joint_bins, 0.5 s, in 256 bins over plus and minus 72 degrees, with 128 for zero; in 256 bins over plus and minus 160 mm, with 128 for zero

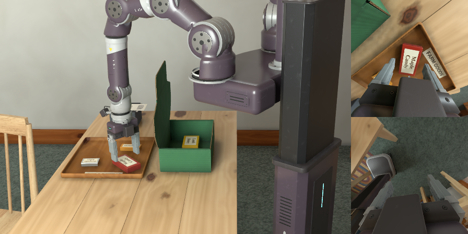R joints 72 18 21 107 0 34 -72, 174 -529 1078, 0 0 -100, 0 -100 0, 94. L joints 11 53 33 92 4 3 155, 391 250 837, 0 0 -100, 18 98 0, 76. Torso joints 828. Base. Camera -708 1179 1520, 63 -68 -36, -75 -66 -5

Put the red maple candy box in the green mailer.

128 129 127 129 128 128 128 255 128 135 134 115 130 127 126 205 128 128 128 128
